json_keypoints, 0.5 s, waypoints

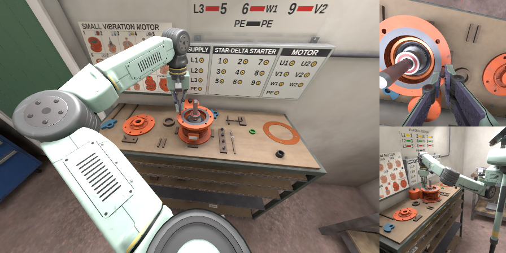R 701 128 169, 0 0 -100, -22 98 0, 7. Base. Head 9 43. Camera 238 13 492, 72 11 -68, 15 -99 0
{"arm": {"points": [701.3, 128.3, 288.8, 704.2, 115.3, 168.8, 698.4, 141.5, 168.8]}, "base": [0.0, 0.0, 0.000], "head": [0.153, 0.754]}

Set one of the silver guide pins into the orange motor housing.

{"arm": {"points": [700.8, 131.8, 281.6, 703.8, 118.2, 161.7, 698.1, 143.4, 161.5]}}
